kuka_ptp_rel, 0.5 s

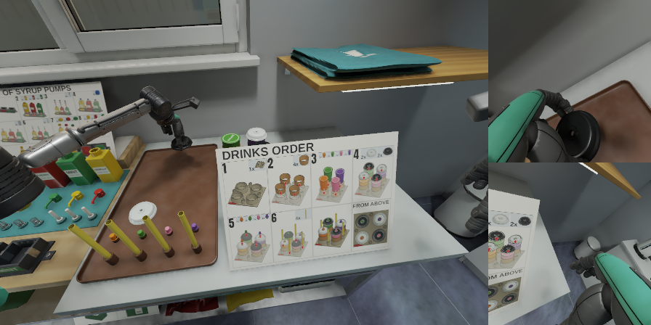R joints 77 77 -48 136 64 -102 76, 426 -284 235, 0 0 -100, 89 -46 0, 96, tips 15 -12 123, 21 106 124, 4 106 125, -13 107 122, -28 104 102. L joints 83 59 -73 78 52 -69 54, 641 431 120, 0 0 -100, -85 -53 0, 72, tips 15 -2 125, 24 -89 125, 7 -90 125, -10 -41 60, -22 -40 54. Torso joints 224. Base. Camera 152 24 484, 73 23 -64, 27 -96 -4

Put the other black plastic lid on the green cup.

R: PTP_REL {A1 -0.22, A2 0.09, A3 -0.15, A4 0.01, A5 -0.17, A6 0.24, A7 0.04}
L: PTP_REL {A1 2.62, A2 -3.27, A3 1.17, A4 0.13, A5 8.36, A6 3.16, A7 -17.82}
L: GRIP(57.4)
SET_torso({t1 1.2})
